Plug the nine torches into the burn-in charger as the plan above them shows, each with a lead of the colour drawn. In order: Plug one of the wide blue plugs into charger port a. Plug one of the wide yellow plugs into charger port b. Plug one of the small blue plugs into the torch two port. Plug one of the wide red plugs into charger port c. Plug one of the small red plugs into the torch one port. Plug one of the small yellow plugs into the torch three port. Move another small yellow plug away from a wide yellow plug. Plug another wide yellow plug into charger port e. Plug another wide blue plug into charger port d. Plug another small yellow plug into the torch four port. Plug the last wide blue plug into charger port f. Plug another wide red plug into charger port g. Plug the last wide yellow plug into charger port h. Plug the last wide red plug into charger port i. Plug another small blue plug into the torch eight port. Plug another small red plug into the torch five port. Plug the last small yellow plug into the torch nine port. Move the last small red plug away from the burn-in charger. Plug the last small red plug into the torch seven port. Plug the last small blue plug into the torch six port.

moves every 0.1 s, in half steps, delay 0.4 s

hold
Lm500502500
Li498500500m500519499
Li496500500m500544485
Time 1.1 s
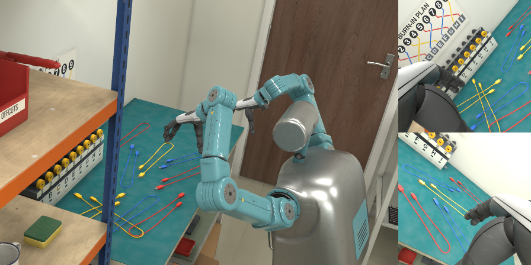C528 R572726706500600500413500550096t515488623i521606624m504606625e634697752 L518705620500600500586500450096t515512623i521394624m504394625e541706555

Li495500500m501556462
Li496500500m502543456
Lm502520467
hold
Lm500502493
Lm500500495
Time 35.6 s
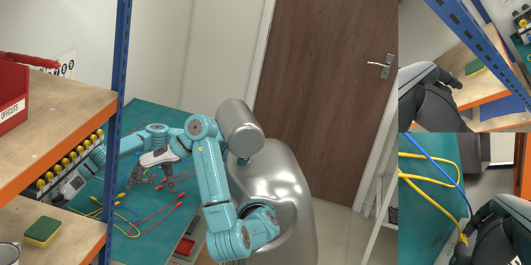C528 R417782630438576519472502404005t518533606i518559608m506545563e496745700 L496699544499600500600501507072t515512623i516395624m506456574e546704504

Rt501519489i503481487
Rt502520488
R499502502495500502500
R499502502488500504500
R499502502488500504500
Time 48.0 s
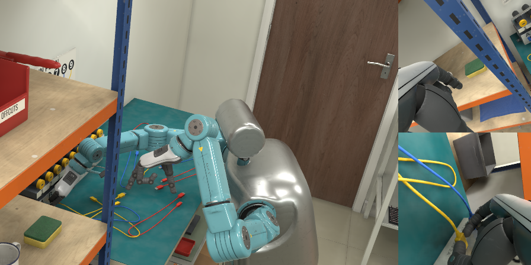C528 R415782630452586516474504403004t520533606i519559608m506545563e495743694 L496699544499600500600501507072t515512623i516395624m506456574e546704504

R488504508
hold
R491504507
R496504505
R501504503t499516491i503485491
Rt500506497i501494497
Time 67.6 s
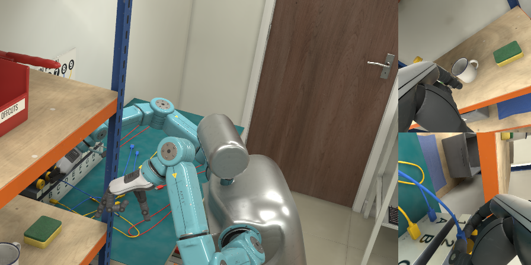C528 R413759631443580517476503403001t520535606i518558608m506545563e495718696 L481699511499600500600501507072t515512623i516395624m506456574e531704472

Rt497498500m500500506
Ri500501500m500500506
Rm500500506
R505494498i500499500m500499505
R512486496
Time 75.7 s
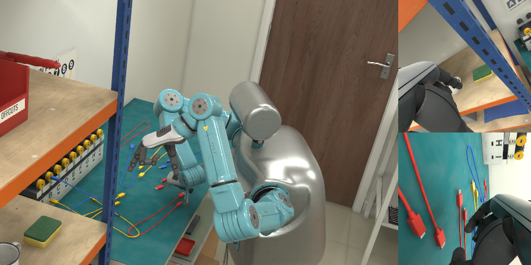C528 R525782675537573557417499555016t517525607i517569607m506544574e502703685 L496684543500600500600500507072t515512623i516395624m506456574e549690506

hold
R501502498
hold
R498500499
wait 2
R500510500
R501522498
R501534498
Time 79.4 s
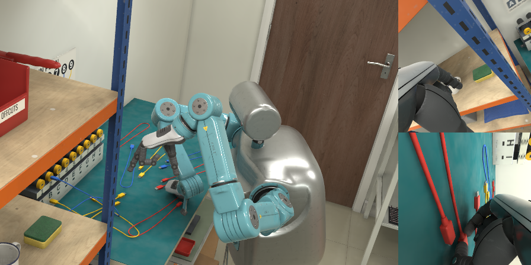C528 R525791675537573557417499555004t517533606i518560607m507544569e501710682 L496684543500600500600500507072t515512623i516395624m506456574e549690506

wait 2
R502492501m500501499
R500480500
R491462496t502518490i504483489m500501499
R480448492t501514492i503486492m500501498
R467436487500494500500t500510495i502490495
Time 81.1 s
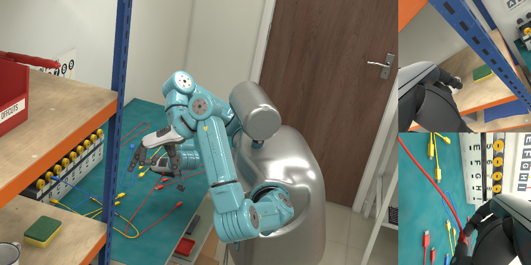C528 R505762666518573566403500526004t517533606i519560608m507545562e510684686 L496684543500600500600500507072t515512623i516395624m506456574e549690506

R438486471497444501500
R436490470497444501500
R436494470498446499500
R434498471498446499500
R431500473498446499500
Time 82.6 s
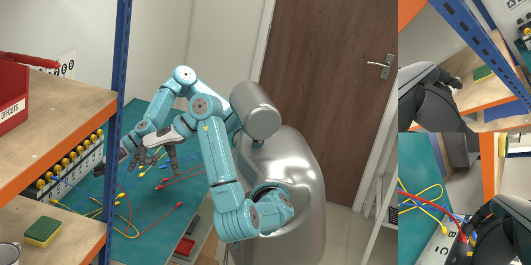C528 R447755641440575528459501409004t518533607i518560608m507545562e512690711 L496684543500600500600500507072t515512623i516395624m506456574e549690506

R470538510
R480524507t502517490i503483490
R490512503t501513493i502487493m500500499
Rt501510495i502490495
R500502500i502490495
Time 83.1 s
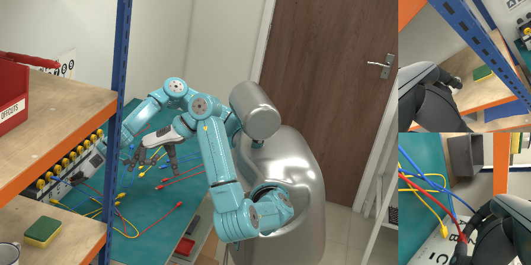C528 R429766640437575519473501404004t518533607i518560608m507545562e506701706 L496684543500600500600500507072t515512623i516395624m506456574e549690506

hold
hold
R500508500
R500518500
R500530500499500502500
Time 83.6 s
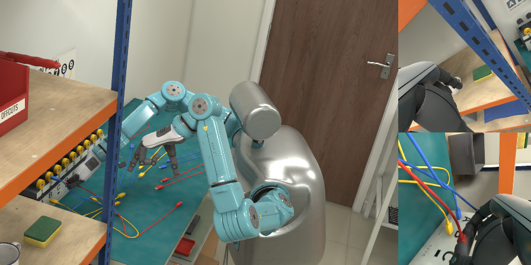C528 R426769640436575519473501404004t518533607i519559608m507545561e505704705 L496684543500600500600500507072t515512623i516395624m506456574e549690506

R497536501497500503500
R499540502
R497538501497500503500
R493532501
R490526504
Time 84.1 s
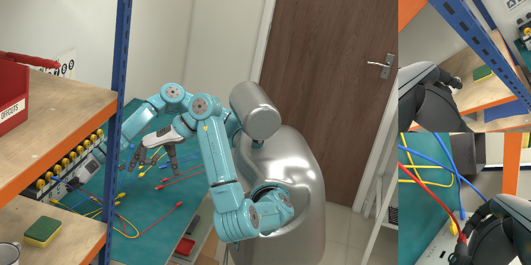C528 R426772640436575518473501404004t518533607i519559608m507545561e505707706 L496684543500600500600500507072t515512623i516395624m506456574e549690506

R483516504
R478506506
R481502505
R487500506
R492498503
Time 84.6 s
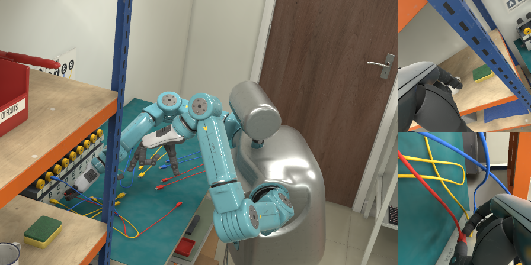C528 R425781641435574517473498404004t518533607i519559608m507545561e504716707 L496684543500600500600500507072t515512623i516395624m506456574e549690506

hold
Rt501512494i502488493m500500501
Rt501514493i502486492
Rt501516491i502485490
Rt502519489i501482488
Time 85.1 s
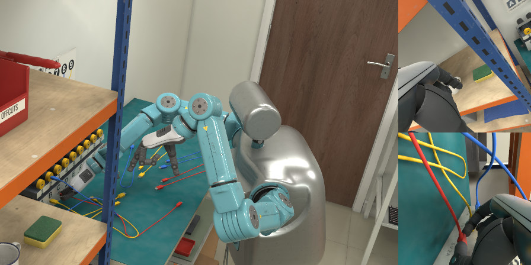C528 R421782642435574517473498404004t518533606i519559608m507545561e503715704 L496684543500600500600500507072t515512623i516395624m506456574e549690506

Rt502521488i503481487
R499500502503500499500t502521487
hold
R497502501
R497502503
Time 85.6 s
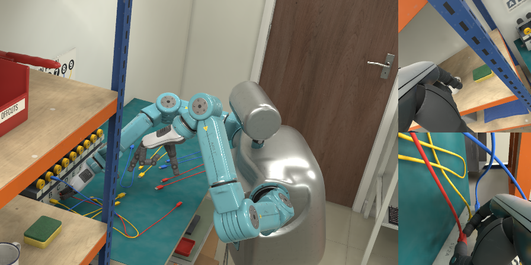C528 R421782642435574517473498404004t518533607i518559608m507545562e503715704 L496684543500600500600500507072t515512623i516395624m506456574e549690506

R494502504
R491502505
R491502505
R491502507
R489502506
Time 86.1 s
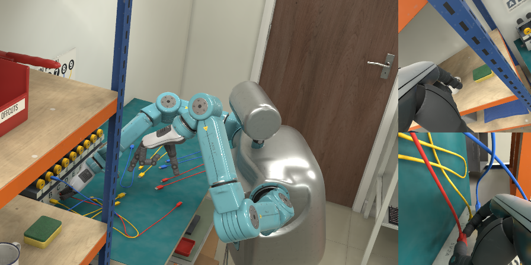C528 R421782642435574517473499404004t519533607i518559608m507545562e503714703 L496684543500600500600500507072t515512623i516395624m506456574e549690506

hold
R491502507
hold
hold
R490504509505498498500
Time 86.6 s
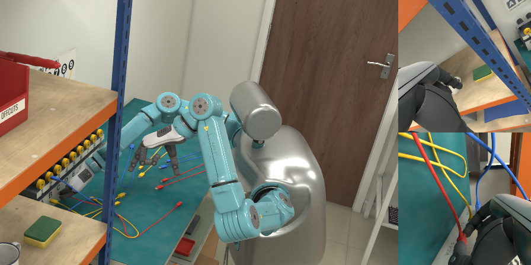C528 R420782642435574517473499404004t520533606i518559608m507545562e503714702 L496684543499600500600501507072t515512623i516395624m506456574e549690506

R487504510510496497500
R487502510
hold
hold
Rt499521488
hold
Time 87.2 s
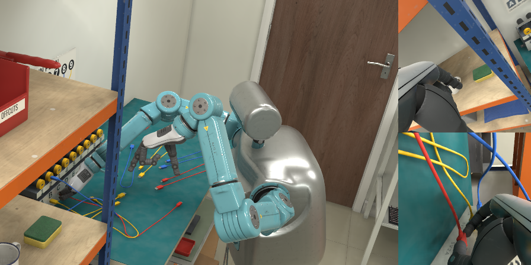C528 R420782642436574518475502403004t520533606i518559608m507545562e502711699 L496684543499600500600501507072t515512623i516395624m506456574e549690506

R492504510503498499500e499494491
R489504511503496497500e499484480
R487500510e499484480
Re500492489
hold
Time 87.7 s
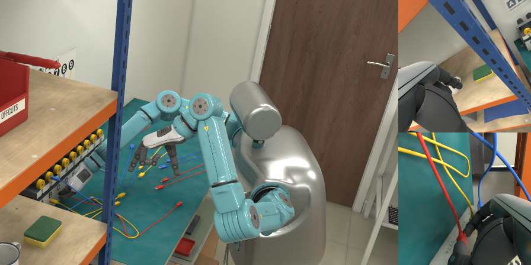C528 R419782642436575518476503403004t520533606i518559608m507545562e502710698 L496684543499600500600501507072t515512623i516395624m506456574e549690506

hold
hold
R493502508
R490502509
hold
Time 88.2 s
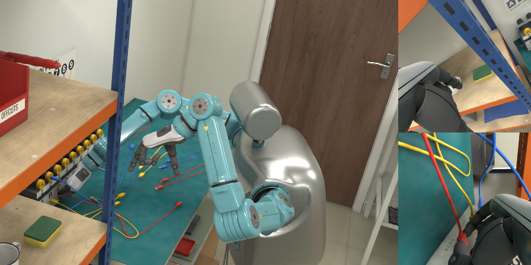C528 R418782643437575518478505403004t519533606i518559608m507545562e502707695 L496684543499600500600501507072t515512623i516395624m506456574e549690506

hold
R497502507
R502502505t500516491i503485491e501496507
Rt500506498i501494498e501498507
Rt500499500i499500500
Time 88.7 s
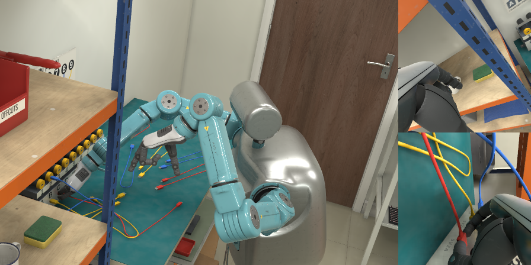C528 R418782643437575518478505403004t520533606i518559608m507545562e502708695 L497684543499600500600501507072t515512623i516395624m506456574e549690506

R500502504501500498500t500498500i499501500
R500502504t500497500i499502500
Rt500497500i500502500
Rt499495500i499505499m500499502
Rt499497500i500505499m500498506
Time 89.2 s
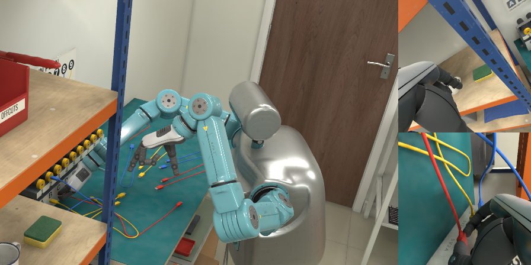C528 R419782643436575518478505403004t520533606i518560608m507545562e502707695 L496684543500600500600500507072t515512623i516395624m506456574e548690506

Rt498498500i499505499m500498507
Ri500502500m500499507
R503498499i500499500m500500506
R508490497e502498512
R512478496i500499500m500500503e505492519
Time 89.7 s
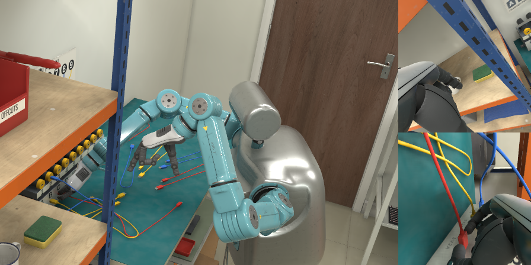C528 R419782644437575519477505403012t519528606i517565608m507544564e502707695 L496684543500600500600500507072t515512623i516395624m506456574e548690506

R520462493e508488529
R527444491t500499500i500501500e512486541
R532428491500502500500e515482545
R534418490500506500500
R546424493500514500500
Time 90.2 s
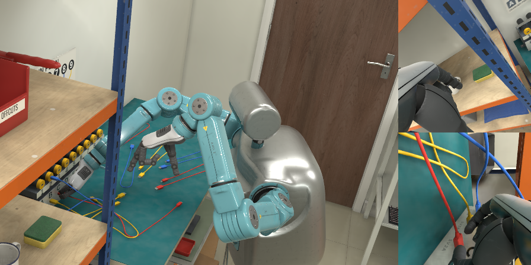C528 R421779643437575519477505403012t518528606i517566607m507543573e503706697 L496684543500600500600500507072t515512623i516395624m506456574e549690506

R559438498500520500500
R574454504500530500500
R584466510500538500500
R587474513499546502500e516466504
R587484513499550502500e510466487
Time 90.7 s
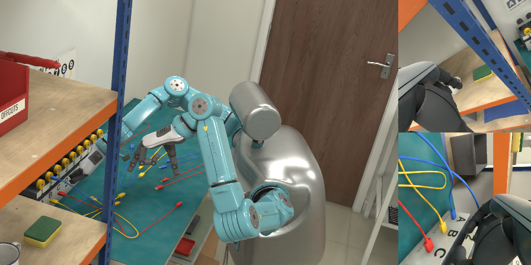C528 R429762641438575522473505404013t518527606i517567608m506543574e507699707 L496684543500600500600500507072t515512623i516395624m506456574e549690506

R584494512500552500500e502472473
R580498515501552498500e499474459
R578498516500554500500
R578500516502556501500
R576504515503556499500e497478436
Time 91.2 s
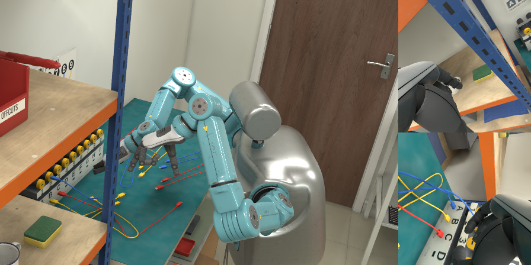C528 R453753645449575543437503422013t518527606i517567608m506543574e511690709 L496684543500600500600500507072t515512623i516395624m506456574e549690506

R574504514503556499500e501476432
R573506516503556499500e500484440
R575508517503556499500
R577514518503554499500e496502451
R578518516503554499500e507486445
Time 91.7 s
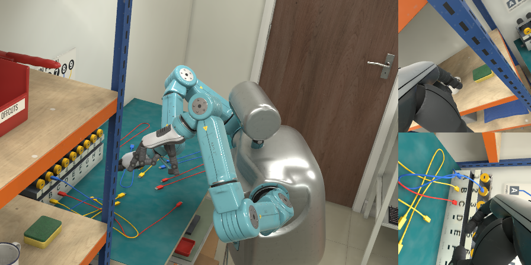C528 R475752650475575562408502461013t518527606i517567608m506543574e511684698 L496684543500600500600500507072t515512623i516395624m506456574e549690506

R579524517503554499500e511482444
R579532519503552499500e503498454
R579546519501548498500
R579558519501546498500
R573568516501538498500
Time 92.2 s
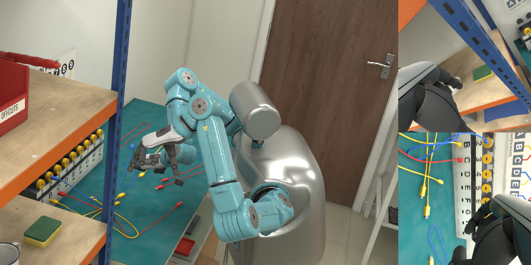C528 R495755655506574567400500509013t518527606i517567608m506543574e511681684 L496684543500600500600500507072t515512623i516395624m506456574e549690506

R562574512501528498500
R548572510501518498500e475564481
R536562506e474572490
R524546505500504500500e483554495
R516530502e488540497
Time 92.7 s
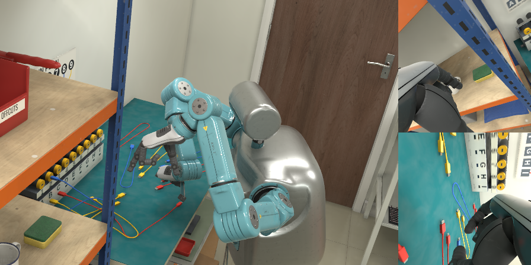C528 R516769659531574560411500546013t518527606i517567608m506543574e509687674 L496684543500600500600500507072t515512623i516395624m506456574e549690506

R508514501e494522500
Re498508499
R498500499
hold
hold
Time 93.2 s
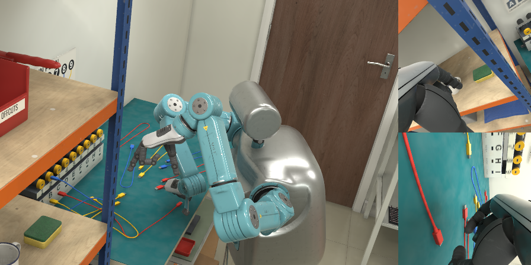C528 R524781661535573558414500552013t518527606i517567608m506543574e504701671 L496684543499600500600501507072t515512623i516395624m506456574e549690506

R500512500i500499500
R500522500e492532503
R501532498e489550506
R500540500e490548503
R502534501e496538500
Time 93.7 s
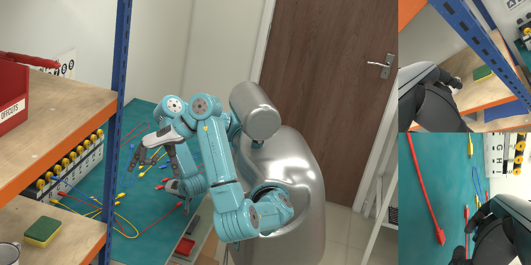C528 R524782660535573558414500552013t518527606i517567608m506543574e504702671 L496684543500600500600500507072t515512623i516395624m506456574e549690506

R500524500e497528503
R500512500e499518504
Re497508501
hold
Rt500503500i500498500
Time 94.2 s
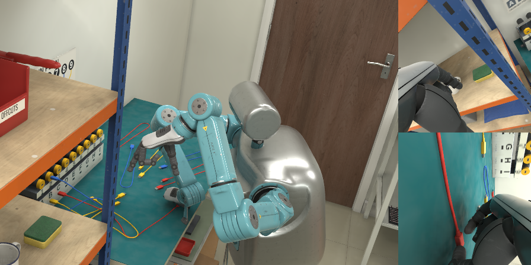C528 R524790660535573558414500552013t518527606i517566608m506543574e502713671 L496684543500600500600500507072t515512623i516395624m506456574e549690506

Rt501505500i501495500
hold
Ri501495500
Ri500495500
Rt500502500
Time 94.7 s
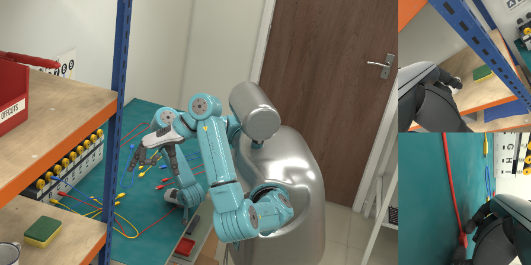C528 R524791660535573558414500552012t517528606i517566607m507543574e501715671 L496684543500600500600500507072t515512623i516395624m506456574e548690506

Ri500495500
Rt500503500i500495500
Rt500503500
Rt500502499i500497499
Rt501509495i502491494m500500498
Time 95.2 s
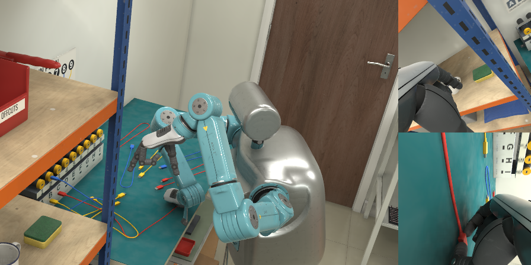C528 R524791660535573558414500552004t517533606i518560608m507543574e502715671 L496684543500600500600500507072t515512623i516395624m506456574e548690506

Rt502516490i503484489m500500497
Rt503518489i504483488m500500497
Rt503519489i504481488m500500497
Rm500500497
Rm500500497
Rm500500497
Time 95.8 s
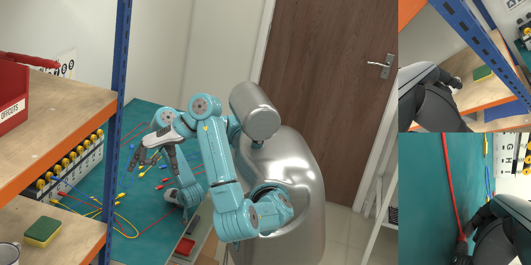C528 R524791660535573558414500552001t517535605i519558607m507543572e502715671 L496684543500600500600500507072t515512623i516395624m506456574e548690506

hold
Rm500500497
hold
hold
R502492501m500501498e503486499
R499480497e504472495
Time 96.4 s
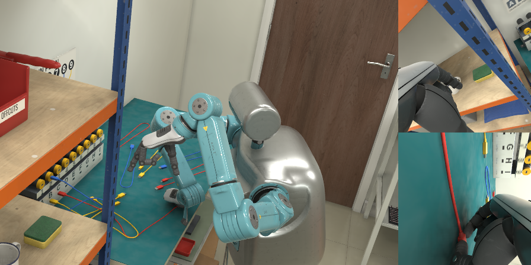C528 R524791660535573558414500552001t518535606i518557608m507543567e502714671 L496684543500600500600500507072t515512623i516395624m506456574e548690506

R489466485t502518489i504483488m500501498e507466494
R476458469t501514492i503486491m500501498e503478499
R461454452500494500500t500510495i502490494m500501498e501492496
R452454438501488498500
R443452426500478500500t501512493i503488492
R441452421500470500500t501514492i503486491m500500501e521460452
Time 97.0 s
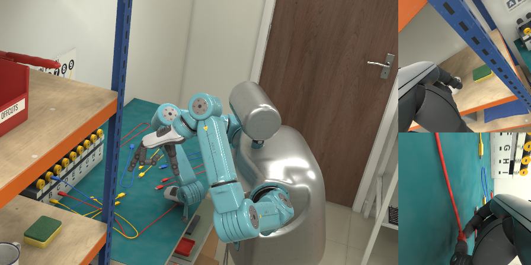C528 R523787659535573558414500551001t518535606i518557608m507544564e502710671 L496684543500600500600500507072t515512623i516395624m506456574e549690506

R441456421500462500500t502516491i504485490e522462455
R442462425499456502500t502518489i504483488e517480464
R444464430497452501500t502519488i504481486e508496480
R444466435497448501500e502500494
R445466439497446501500e497508503
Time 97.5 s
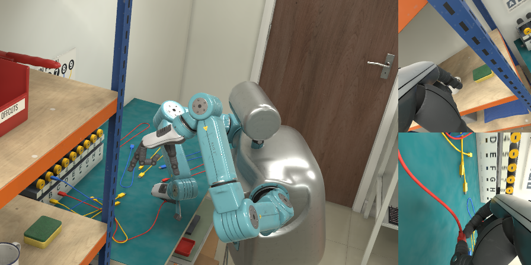C528 R510775642527573563408501539002t518535606i518557608m507545562e505704664 L496684543500600500600500507072t515512623i516395624m506456574e549690506

R445468444498446499500e491512518
R442468451498446499500e488514525
R438468456497446501500e487512533
R436468460497446501500e484520541
R432468464497446501500e484520545
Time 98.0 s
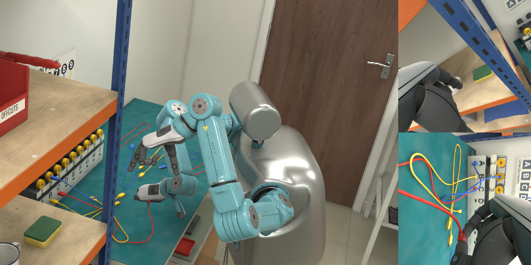C528 R494765624498574568400501496001t518535606i519557608m507545563e507702659 L496684543500600500600500507072t515512623i516395624m506456574e548690506

R427470473498446499500e487506555
R424470480498444499500e488502562
R420468485497446501500e490504563
R415470492497448501500
R408472498498450499500
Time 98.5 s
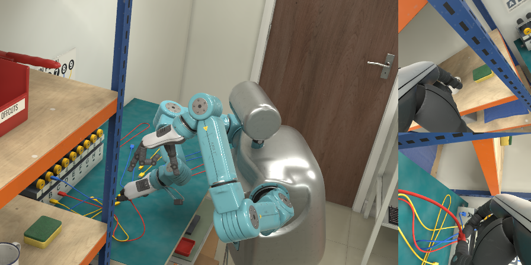C528 R476756612467574558413501450001t517535606i519557608m507545563e504706667 L496684543500600500600500507072t515512623i516395624m506456574e549690506

R404474503498452499500
R399480509498458499500
R398488518497464501500e499512525
R400498529497474501500e499514514
R407506534497482501500
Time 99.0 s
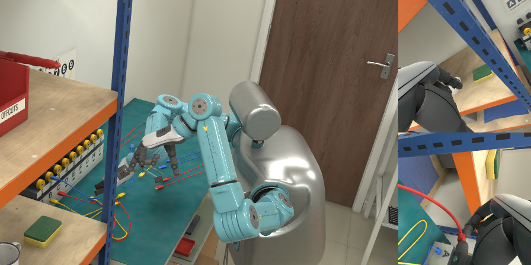C528 R454748607445575537446502416001t517535606i519557608m507545563e501707682 L496684543500600500600500507072t515512623i516395624m506456574e549690506

R418512532
R434514525
R455510516
R470508510
R485504505t503517490i503482487
